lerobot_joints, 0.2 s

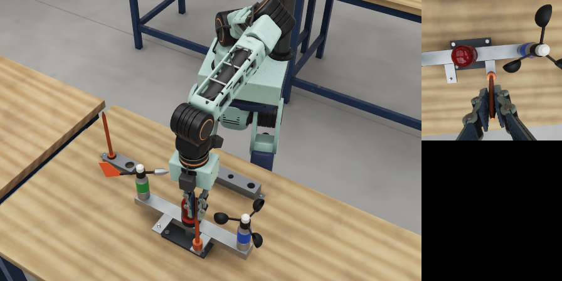R joints -32 53 -55 69 43 78 166, 636 46 228, 1 1 -100, 10 99 1, 10. Torso joints 429. Base. Camera 1316 259 1173, -68 -18 -71, -25 97 0
{"j1.pos": -32.1, "j2.pos": 53.1, "j3.pos": -55.4, "j4.pos": 68.5, "j5.pos": 43.1, "j6.pos": 78.2, "j7.pos": 166.4, "grip.pos": 7, "t1.pos": 428.8, "forward.pos": 0.0, "left.pos": 0.0, "turn_left.pos": 0.0}

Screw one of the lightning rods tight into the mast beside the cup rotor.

{"j1.pos": -32.2, "j2.pos": 53.0, "j3.pos": -55.4, "j4.pos": 68.6, "j5.pos": 42.9, "j6.pos": 78.2, "j7.pos": 166.3, "grip.pos": 0, "t1.pos": 428.7, "forward.pos": 0.0, "left.pos": 0.0, "turn_left.pos": 0.0}
